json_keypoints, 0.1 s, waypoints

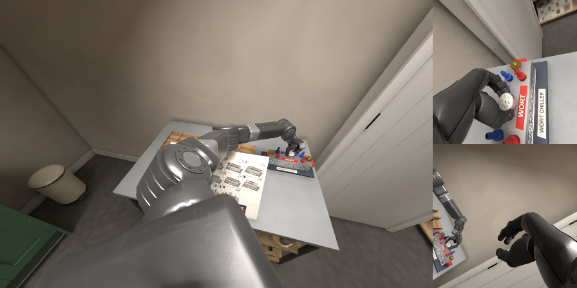R 480 -31 582, 39 55 -74, -9 82 56, 14, tips 15 32 124, 24 61 126, 6 62 125, -10 40 66, -21 39 60. L 615 408 98, 0 -1 -100, -100 7 0, 31, tips 13 -23 124, 22 -69 125, 5 -69 125, -10 -43 56, -22 -42 51. Base. Head 67 44. Camera 24 75 702, 27 66 -70, 92 -39 0
{"right": {"points": [433.5, -96.1, 671.6, 481.2, -44.5, 572.9, 478.1, -16.6, 591.8], "thumb": [15.3, 32.4, 124.4], "index": [24.2, 60.9, 125.8], "middle": [6.2, 61.5, 125.0], "ring": [-9.9, 40.5, 65.9], "little": [-21.0, 38.8, 59.8]}, "left": {"points": [614.7, 409.6, 218.1, 589.9, 409.8, 98.0, 640.5, 406.5, 98.3], "thumb": [13.0, -22.8, 123.8], "index": [22.4, -68.5, 124.8], "middle": [4.7, -68.6, 124.6], "ring": [-10.4, -43.1, 56.0], "little": [-22.0, -41.6, 50.9]}, "base": [0.0, 0.0, 0.000], "head": [1.172, 0.774]}

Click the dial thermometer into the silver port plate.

{"right": {"points": [433.9, -95.7, 671.1, 481.9, -44.2, 572.3, 478.7, -15.7, 591.8], "thumb": [15.4, 31.5, 123.9], "index": [24.7, 61.0, 124.9], "ring": [-10.0, 40.7, 66.1], "little": [-20.7, 38.8, 59.8]}, "left": {"points": [613.7, 410.5, 200.1, 595.3, 410.1, 80.2, 631.5, 407.8, 80.1], "thumb": [17.7, -67.2, 103.9], "index": [20.4, -45.2, 116.1], "middle": [4.9, -47.6, 115.7], "ring": [-9.8, -41.8, 56.1], "little": [-21.3, -40.7, 51.7]}, "base": [0.3, -0.3, 0.000], "head": [1.163, 0.765]}
